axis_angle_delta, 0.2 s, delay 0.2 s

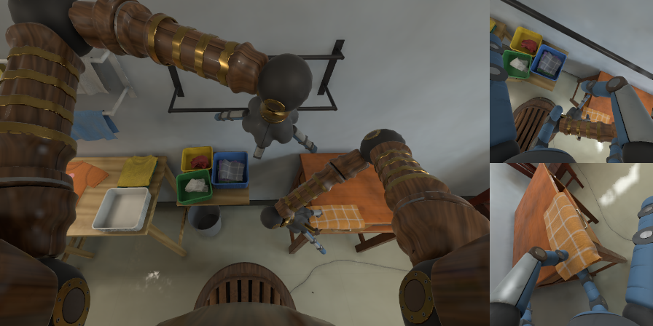R 414 -315 1, 22 -77 -60, -1 61 -79, 24, tips 0 -21 179, 146 0 158, 0 22 179, -146 0 157. L 510 -61 442, 47 0 -88, 83 -33 45, 60, tips 0 39 179, 145 0 158, 0 -40 179, -146 0 158. Base. Head 0 54. Camera 110 -1 860, 58 0 -82, 0 -100 0

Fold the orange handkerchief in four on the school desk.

right position: 0.0 0.3 0.2; gripper: 0.8; thumb: 0.0 0.8 0.0; index: 0.0 0.0 0.0; middle: 0.0 -0.9 -0.1; ring: 0.0 0.0 0.0
left position: 0.0 0.0 0.0; gripper: 6.0; thumb: 0.0 0.0 0.0; index: 0.0 0.0 0.0; middle: 0.0 0.0 0.0; ring: 0.0 0.0 0.0
